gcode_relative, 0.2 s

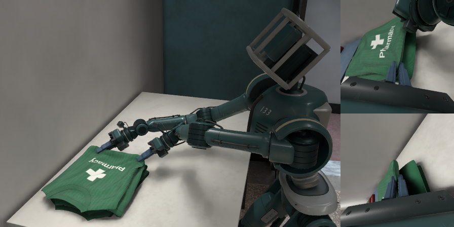R 761 -193 872, 85 29 -43, -20 -58 -79, 7. L 573 -129 876, 81 13 -57, -28 -77 -58, 8. Base. Camera 388 1134 1658, 4 -91 -41, -100 -4 -1

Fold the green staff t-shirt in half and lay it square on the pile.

T1 G91 G1 X-0.6 Y-1.0 Z-0.5 A0.0 B0.0 C0.0 S5.5
T2 G91 G1 X-0.4 Y-1.2 Z-0.9 A0.3 B0.0 C0.0 S8.1
